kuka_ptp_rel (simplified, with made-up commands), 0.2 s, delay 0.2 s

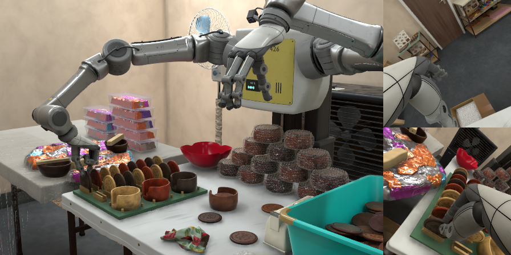R joints 79 49 -122 47 -46 91 4, 601 -390 82, 0 0 -100, -100 8 0, 0, tips 17 40 134, 18 58 135, 7 48 73, -11 44 64. L joints 65 71 -40 106 68 -83 45, 698 363 425, 0 0 -100, -100 0 0, 104, tips 9 10 133, 25 -112 135, 6 -113 135, -11 -113 131. Torso joints 735. Base. Camera 1421 922 560, -70 -69 -21, -70 71 0

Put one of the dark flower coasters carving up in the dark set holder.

R: PTP_REL {A1 1.91, A2 1.55, A3 0.28, A4 2.23, A5 -0.42, A6 0.92, A7 0.99}
R: GRIP(0.6)
R: SET_middle({middle_x 0.0, middle_y 0.6, middle_z -1.9})
